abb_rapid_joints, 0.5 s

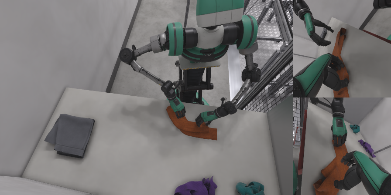R joints -4 75 -18 137 50 -48 19, 349 -195 914, 0 1 -100, 81 58 0, 62, tips 15 8 124, 21 85 125, 4 85 125, -12 86 122, -28 88 109. L joints 32 22 -47 96 63 -65 -69, 435 -34 857, 31 -13 -94, 26 96 -5, 38, tips 14 -20 124, 21 -73 125, 4 -74 125, -13 -74 122, -27 -76 109. Torso joints 321. Base. Camera 818 -356 1950, -49 -4 -87, 5 100 -8
T_ROB_R: MoveAbsJ [-3.9,74.8,-18.5,136.6,50.1,-48.4,18.6], vmax, fine, tool0;
T_ROB_R: g_MoveTo 62.3;
T_ROB_R: Set_thumb [15.0,7.8,124.5];
T_ROB_R: Set_index [20.9,84.9,125.2];
T_ROB_R: Set_middle [4.3,85.3,124.8];
T_ROB_R: Set_ring [-12.1,86.1,121.9];
T_ROB_R: Set_little [-27.7,87.8,109.5];
T_ROB_L: MoveAbsJ [31.5,22.4,-46.6,96.1,63.0,-65.0,-69.4], vmax, fine, tool0;
T_ROB_L: g_MoveTo 38.2;
T_ROB_L: Set_thumb [14.4,-20.3,124.0];
T_ROB_L: Set_index [20.8,-73.3,125.1];
T_ROB_L: Set_middle [3.9,-73.7,124.8];
T_ROB_L: Set_ring [-12.6,-73.8,121.6];
T_ROB_L: Set_little [-27.4,-75.8,109.5];
Set_torso [321.0];
Set_base [0.0,0.0,0.0];

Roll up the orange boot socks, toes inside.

T_ROB_R: MoveAbsJ [-3.8,74.6,-18.5,136.5,50.2,-48.5,18.4], vmax, fine, tool0;
T_ROB_R: g_MoveTo 62.2;
T_ROB_R: Set_thumb [14.9,8.0,124.5];
T_ROB_R: Set_index [20.9,85.7,124.8];
T_ROB_R: Set_ring [-12.0,86.2,121.9];
T_ROB_R: Set_little [-27.0,87.1,109.6];
T_ROB_L: MoveAbsJ [31.5,22.3,-46.7,95.6,63.0,-64.7,-69.8], vmax, fine, tool0;
T_ROB_L: g_MoveTo 28.4;
T_ROB_L: Set_thumb [14.9,-26.7,124.6];
T_ROB_L: Set_index [20.8,-69.3,125.1];
T_ROB_L: Set_middle [3.9,-69.8,124.8];
T_ROB_L: Set_ring [-12.6,-68.8,121.6];
T_ROB_L: Set_little [-27.4,-71.8,109.5];
Set_base [0.0,0.2,0.0];
